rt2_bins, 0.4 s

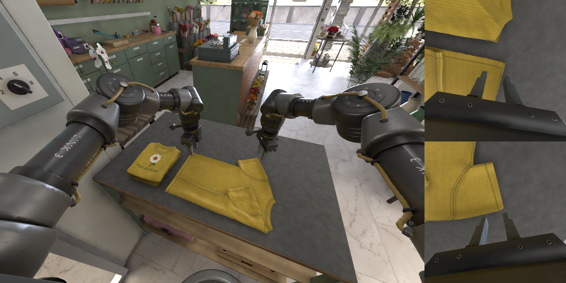R 647 -182 857, -1 0 -100, 97 24 -1, 33. L 647 153 857, 0 0 -100, 95 -31 0, 36. Base. Camera 133 8 1403, 73 7 -68, 10 -100 0

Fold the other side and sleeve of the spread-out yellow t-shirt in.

0 129 130 109 128 128 124 178 128 129 109 128 128 128 172 128 128 128
